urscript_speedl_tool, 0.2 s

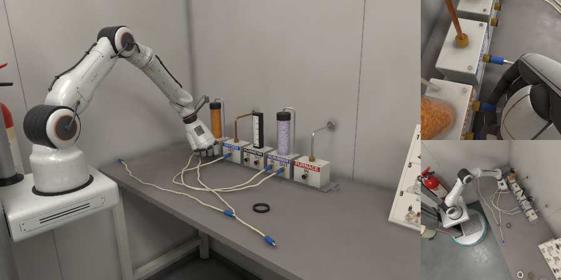R -28 517 1512, 11 82 56, 49 44 -75, 0, tips 22 49 154, 26 78 156, 9 64 89, -14 62 79, -31 59 72. Base. Camera 549, -2 29 96, 100 5 0

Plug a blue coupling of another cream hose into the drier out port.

speedl(in_tool([0.002, 0.001, 0.001, 0.00, 0.00, 0.00]), a=5)
rq_move(255)
set_thumb([-0.016, -0.076, 0.035])
set_index([-0.013, 0.068, 0.035])
set_middle([0.000, 0.000, 0.000])
set_ring([0.000, 0.000, 0.000])
set_little([0.000, 0.000, 0.000])
set_base([0.000, 0.000, 0.00])
